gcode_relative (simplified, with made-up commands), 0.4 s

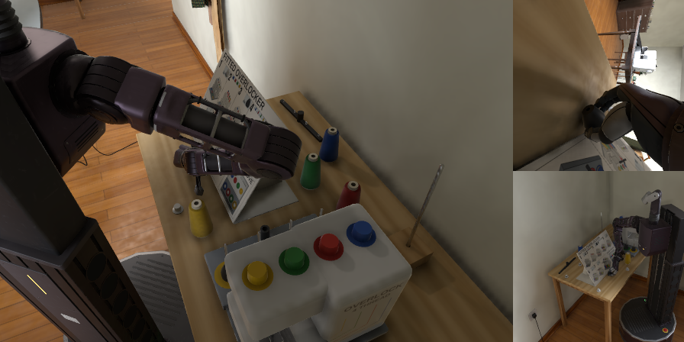R 307 -146 21, 71 -6 -70, 1 100 -7, 30, tips 13 17 105, 20 59 105, 5 60 105, -8 34 51, -17 33 47. Base. Camera -359 -572 769, 66 23 -72, 30 -95 -2

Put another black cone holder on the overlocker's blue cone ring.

G91 G1 X-1.0 Y1.1 Z15.2 A0.1 B0.0 C-1.0 S15.6
M100 (index) 0.3 1.3 -0.1
M100 (ring) 0.1 -0.1 -1.9
M100 (little) -0.3 0.0 -2.0
